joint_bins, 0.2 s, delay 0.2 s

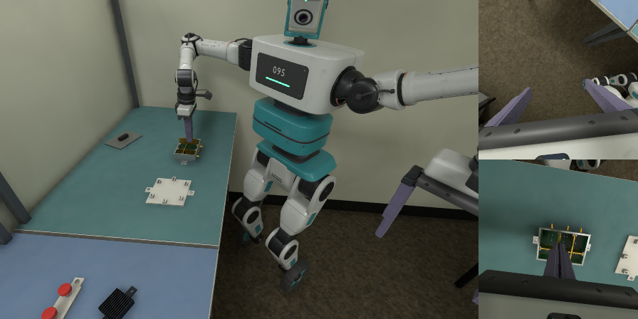R joints 86 78 -100 135 -101 81 100, 306 -304 66, 0 0 -100, 68 73 0, 2. L joints 7 117 -6 95 117 -90 1, 352 529 280, 0 0 -100, 0 -100 0, 128. Torso joints 364. Base. Camera 730 492 608, -54 -60 -59, -77 64 6

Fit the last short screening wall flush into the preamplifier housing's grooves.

127 128 127 128 127 127 128 0 128 128 128 128 128 128 128 255 127 128 128 128
